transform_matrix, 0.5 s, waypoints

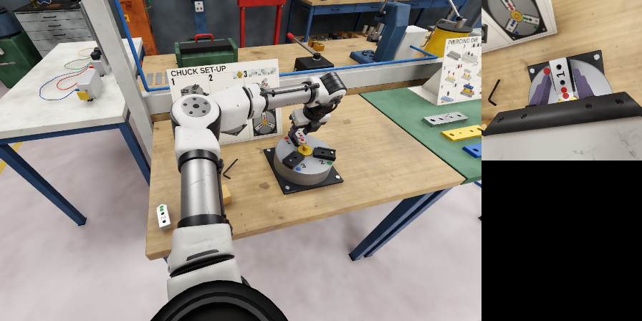R 775 -362 107, 38 1 -93, 1 -100 -1, 44. Base. Head -14 46. Camera 248 -19 577, 68 -17 -72, -24 -97 0
matrix: 0.925 0.009 0.379 0.775 0.004 -1.000 0.014 -0.362 0.379 -0.011 -0.925 0.107; gripper: 0.044
base: 0.000 0.000 0.000
head: -0.243 0.802

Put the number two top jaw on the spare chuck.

matrix: 0.930 0.008 0.368 0.759 0.009 -1.000 -0.001 -0.345 0.368 0.004 -0.930 0.130; gripper: 0.048
